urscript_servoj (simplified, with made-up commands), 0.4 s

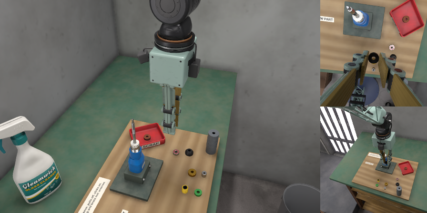R joints 6 25 111 0 43 -6, 702 -72 238, 1 0 -100, 0 -100 0, 25. Torso joints 148. Camera 555 454 727, 25 -74 -62, -95 -32 0
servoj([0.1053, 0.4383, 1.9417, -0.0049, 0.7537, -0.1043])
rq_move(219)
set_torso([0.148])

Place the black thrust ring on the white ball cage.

servoj([0.0542, 0.4419, 1.7493, -0.0010, 0.9481, -0.0563])
rq_move(227)
